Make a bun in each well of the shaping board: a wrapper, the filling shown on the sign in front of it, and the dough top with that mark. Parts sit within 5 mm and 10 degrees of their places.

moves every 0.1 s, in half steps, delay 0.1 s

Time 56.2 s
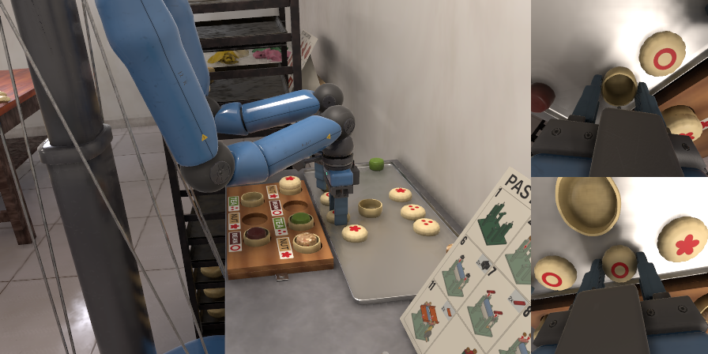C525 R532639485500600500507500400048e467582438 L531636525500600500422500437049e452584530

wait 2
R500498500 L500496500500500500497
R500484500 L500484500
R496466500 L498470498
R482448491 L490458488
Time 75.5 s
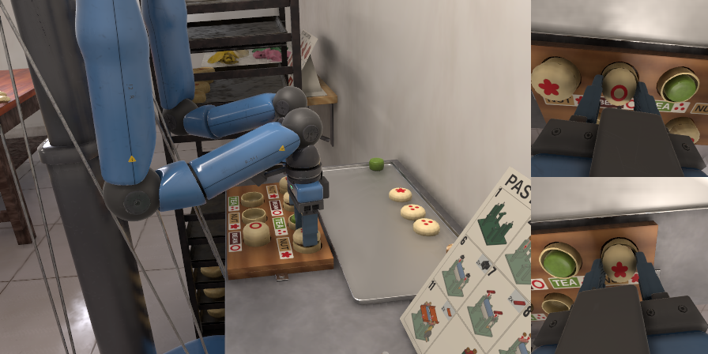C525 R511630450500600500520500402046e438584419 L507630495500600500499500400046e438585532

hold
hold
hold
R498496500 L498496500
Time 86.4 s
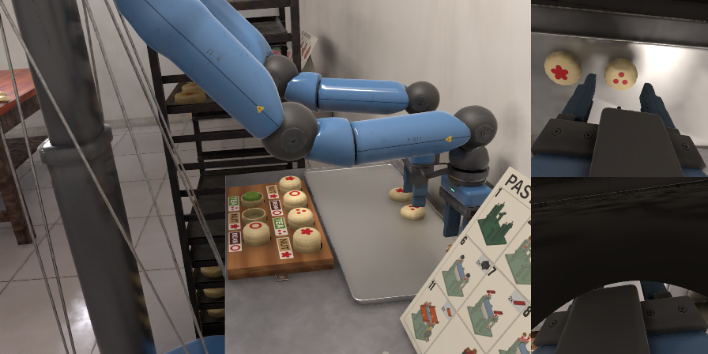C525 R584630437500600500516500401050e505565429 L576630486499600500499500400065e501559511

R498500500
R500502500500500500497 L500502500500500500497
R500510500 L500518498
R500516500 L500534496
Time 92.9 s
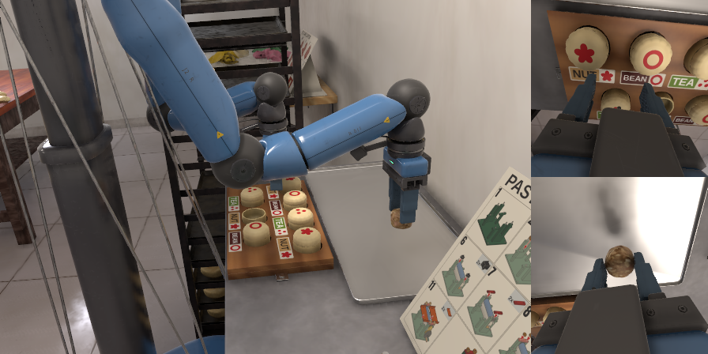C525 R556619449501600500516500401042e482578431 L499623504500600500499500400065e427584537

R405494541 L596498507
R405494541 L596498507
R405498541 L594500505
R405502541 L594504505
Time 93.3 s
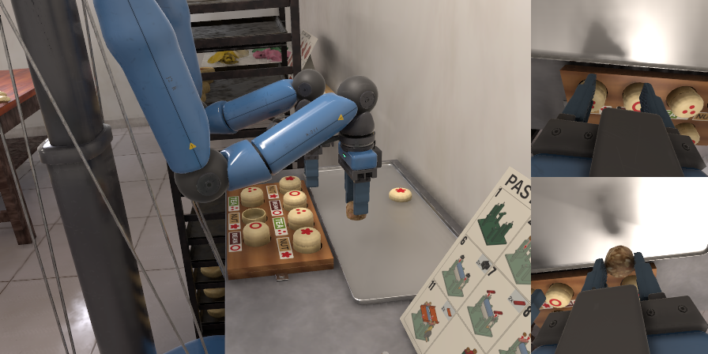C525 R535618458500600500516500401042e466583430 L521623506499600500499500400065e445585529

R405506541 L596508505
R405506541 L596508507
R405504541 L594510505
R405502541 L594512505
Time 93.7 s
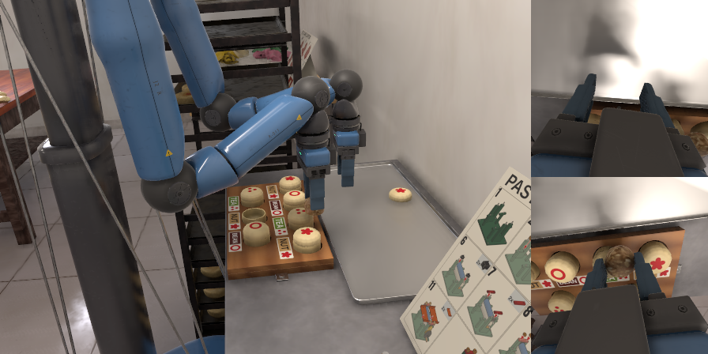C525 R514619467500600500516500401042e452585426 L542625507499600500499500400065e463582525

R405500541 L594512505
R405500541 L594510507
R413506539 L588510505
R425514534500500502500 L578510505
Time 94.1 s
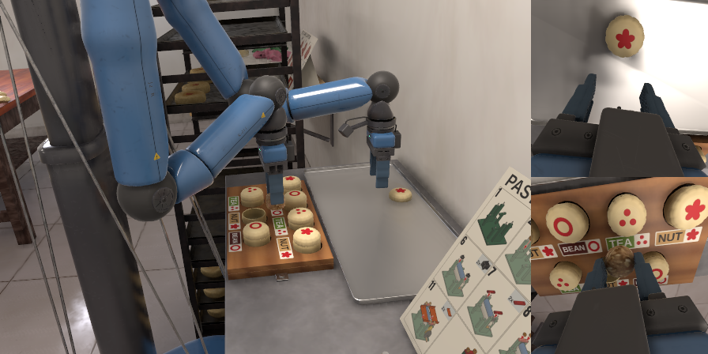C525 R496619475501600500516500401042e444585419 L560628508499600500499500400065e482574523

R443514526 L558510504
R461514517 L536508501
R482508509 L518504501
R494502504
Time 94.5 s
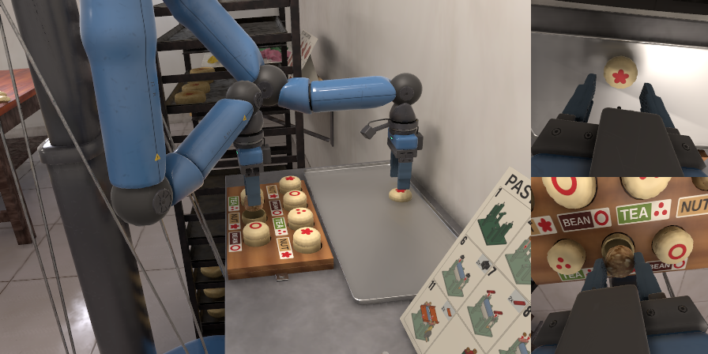C525 R483622481500600500516500401042e443584415 L574630509500600500499500400065e495566522

hold
hold
R502516500 L500518498500500500497
R502532502 L500536498
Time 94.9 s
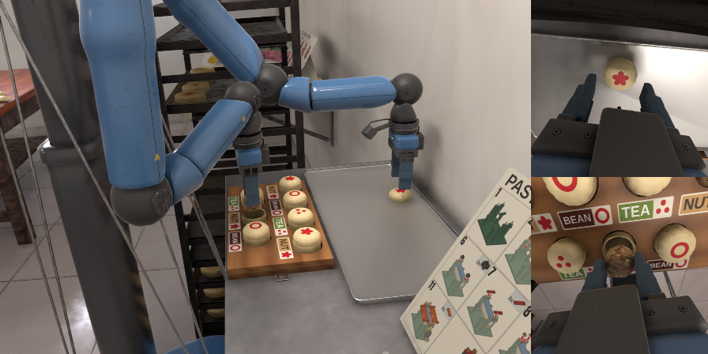C525 R483623481500600500516500401042e443584415 L574630509500600500499500400065e495566522

R502534500 L500538498
R500528500 L500530498
R500520500 L500522498
R500512500 L500512500
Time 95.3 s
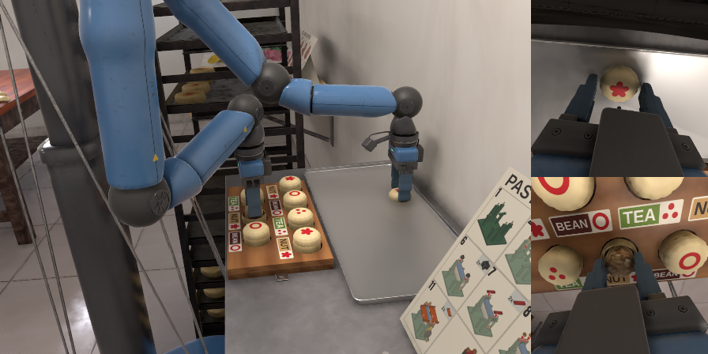C525 R483630481500600500516500401042e442584414 L574638508500600500499500400062e497565521

R500504500 L500504500
hold
L500500500500500500497
R500500500500500500524
hold
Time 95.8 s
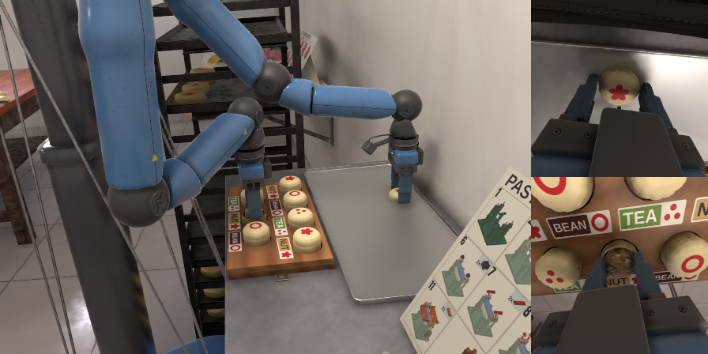C525 R483631481500600500516500401042e442584414 L574640508500600500499500400062e497564521

hold
L498498500500500500497
hold
L500500500500500500497
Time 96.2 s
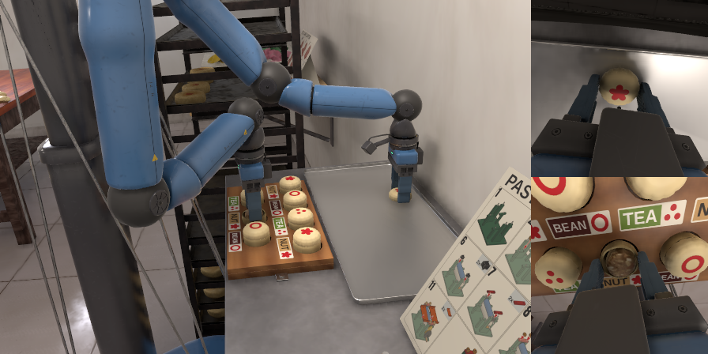C525 R483631481500600500516500401058e442584414 L574639508500600500499500400056e497564521

hold
hold
L500500500500500500497
hold
R498496500 L500496500
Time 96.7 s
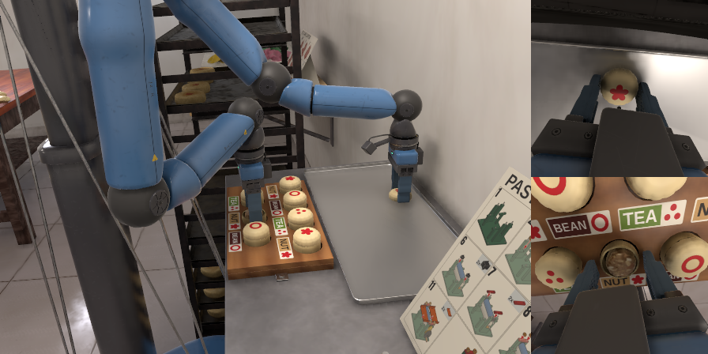C525 R483631481500600500516500401066e442584414 L574639508500600500499500400053e497564521

R500484500 L500484500500500500497
R500470496500500500529 L494470498
R501464484500496500500 L472464491
R501466466500494500500 L446464484500500500497
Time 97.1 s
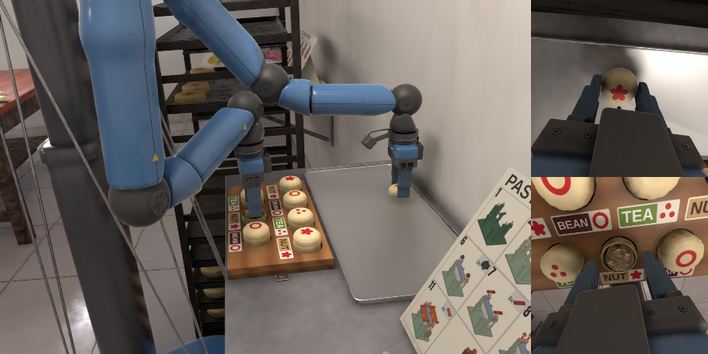C525 R483626480500600500516500401066e442584414 L573635508500600500499500400050e496565521

R504472444500490500500 L425466478
R504480430500488500500 L413470473
R504484424500486500500 L407476471
R506484424500486498500 L405480471500500502497
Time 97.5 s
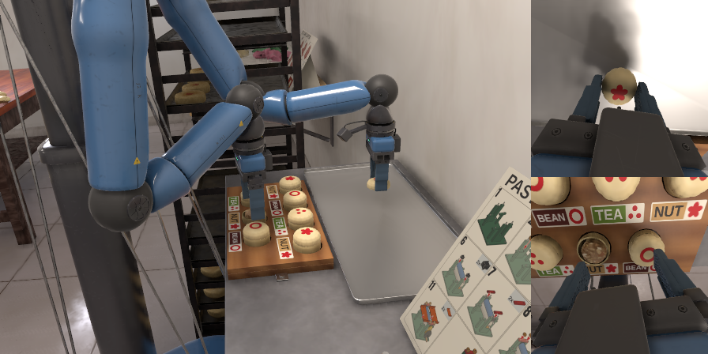C525 R484621468499600501524501403094e436583409 L557628503501600500499500400049e481575521

R508484424498486498500 L403482471
R506484424498486500500 L403484471
R506486426498486500500 L405484471
R506486426498488498500 L405486471
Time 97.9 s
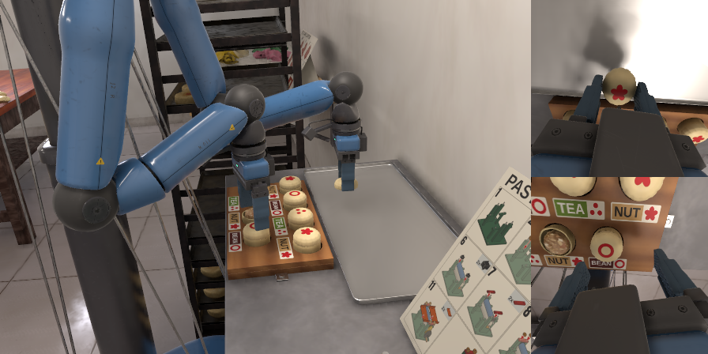C525 R485617451499600501534501406094e425580405 L536624497500600500499500400047e464581523

R506486424498488498500 L403490471
R508486424498486500500 L403496471
R508488428498486500500 L405500471
R506492438498488500500 L405502471
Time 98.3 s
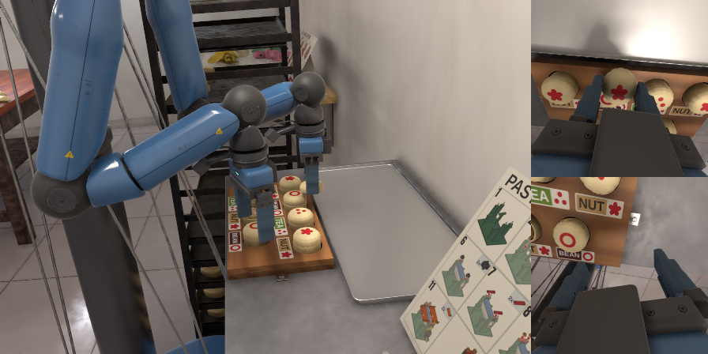C525 R487614434500600500544501410094e414578412 L515622490500600500499500400047e449584526

R506496452498492500500 L405502471
R505498468500496500500 L405502471
R503498484500498500500 L411502473
L423502478
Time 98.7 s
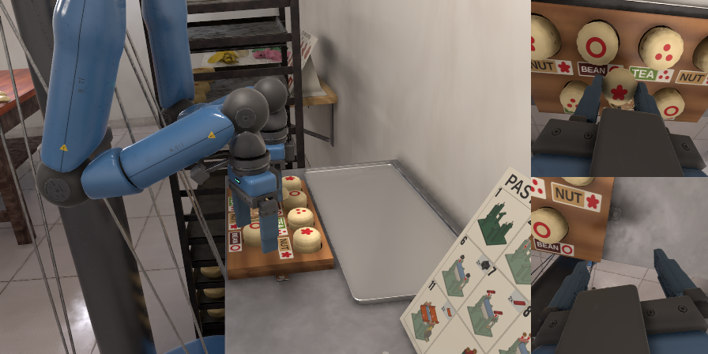C525 R487613425499600501548501412094e411577421 L494622484500600501499501400047e437585533

L443502482
L462504487
L480504493
hold
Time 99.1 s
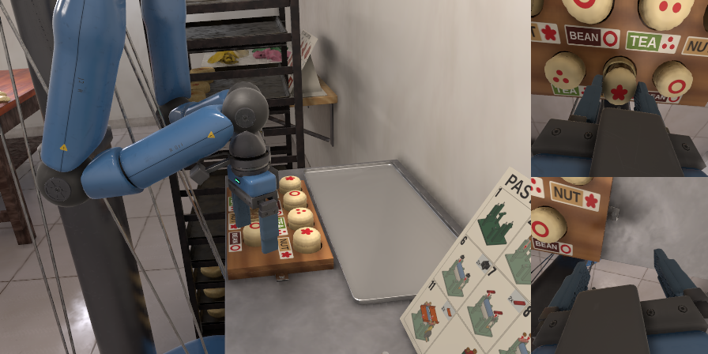C525 R487613425500600500549500413094e411577422 L483623481500600501499501400047e433584539

hold
hold
L502514500
L502528500
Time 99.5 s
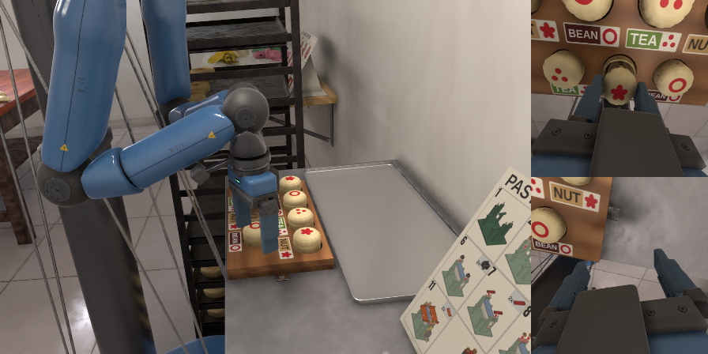C525 R487613425500600500549500413094e411577422 L483623481500600500499500400047e433584540

L500530500
L500524500
L500516500
L500510500498500498518
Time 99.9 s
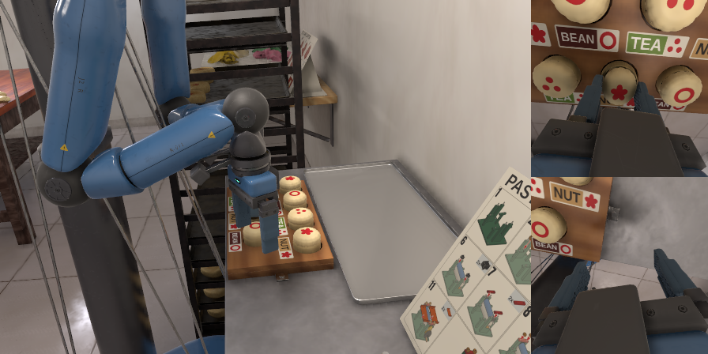C525 R487613425500600500549500413094e411577422 L483629481500600500499500400047e432584540

hold
L498504500500500500500
hold
L500500500
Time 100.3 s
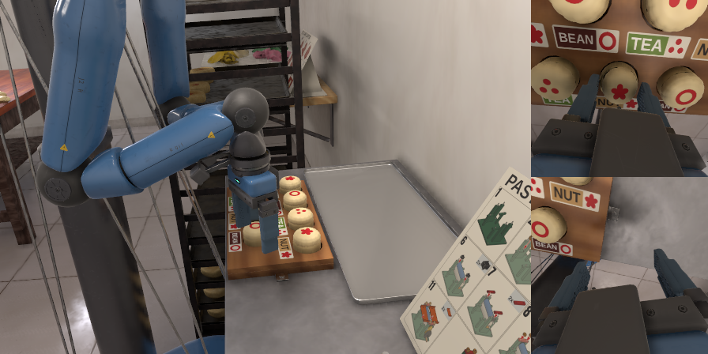C525 R487613425500600500549500413094e411577422 L483630481500600500499500400064e431584541

hold
L500496500
L500480500
L500464506500502500529
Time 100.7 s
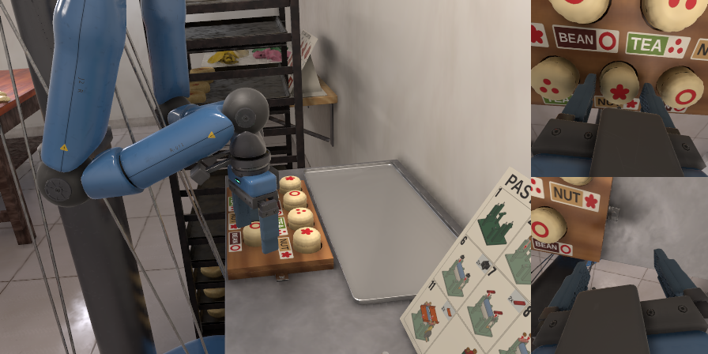C525 R487613425500600500549500413094e411577422 L483630481500600500499500400065e431584541

L499462530500506500500
L496468560500510500500
R500500500 L493472586500514500500
L493476600502518500500
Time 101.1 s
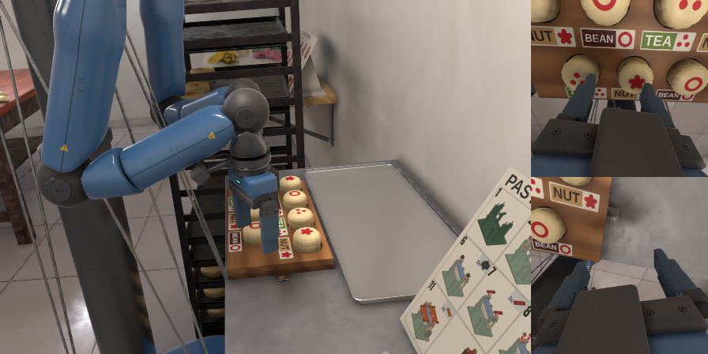C525 R488613425500600500549501413094e411577422 L482622490500600499493499400065e428583543

L493478604502518500500
L493480606502518500500
L493482604502518500500
L495482600502518498500
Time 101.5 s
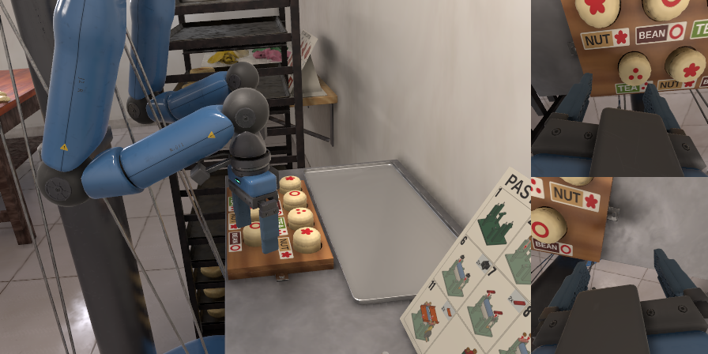C525 R487613425500600500548500413094e411577422 L481617513500600499479499402082e412579545

L495484596502518498500
L495486588502516500500
L496492570502512500500
L498496548502508500500
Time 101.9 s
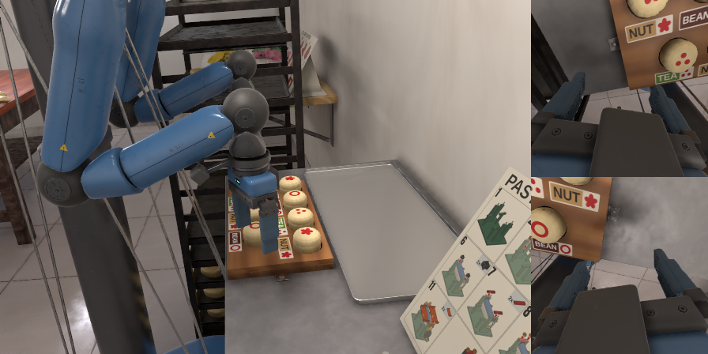C525 R487613425500600500548500413094e411577422 L479614532500600499467499406094e403577530

L499498526
L500500510502502500500
hold
hold
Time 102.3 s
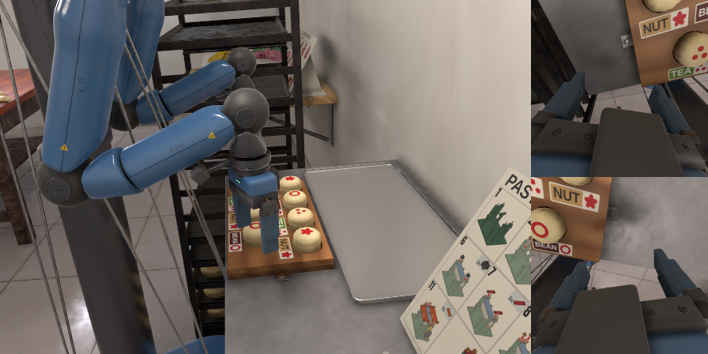C525 R488613425500600500549500413094e411577422 L479613537500600500464500407094e403577524

hold
hold
hold
hold
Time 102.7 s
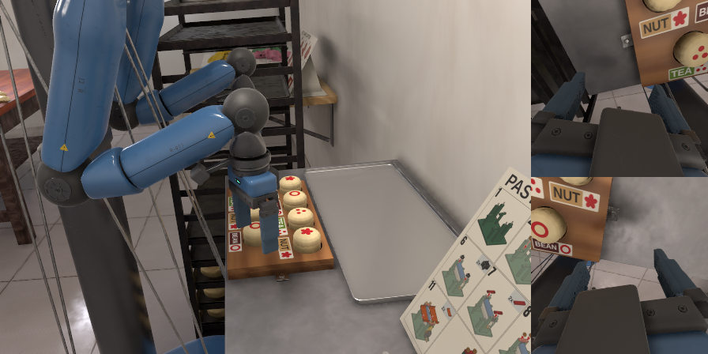C525 R488613425500600500549500413094e411577422 L479613537500600500464500407094e403577525

hold
hold
hold
hold
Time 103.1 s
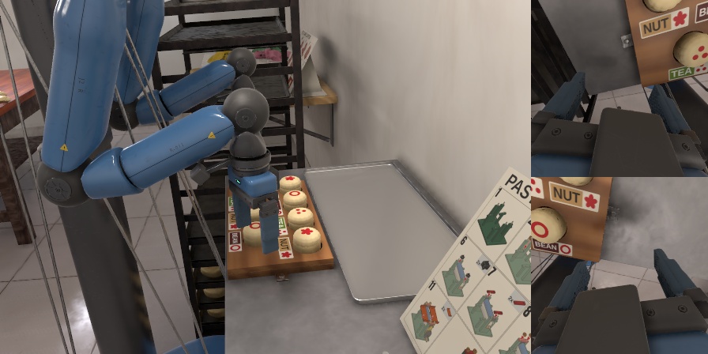C525 R488613425500600500549500413094e411577422 L479613537500600500464500407094e403577525

done
